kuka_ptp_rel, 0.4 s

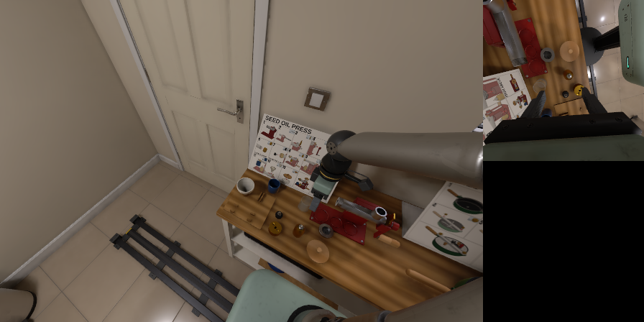R joints 43 25 73 124 -29 59 -33, 384 111 1052, -10 -6 -99, -98 17 9, 71. Torso joints 579. Base. Head 29 49. Camera 0 188 1588, 57 32 -75, 49 -87 0

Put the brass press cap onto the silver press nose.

PTP_REL {A1 -13.52, A2 8.18, A3 -5.67, A4 8.40, A5 -17.32, A6 -11.58, A7 -2.89}
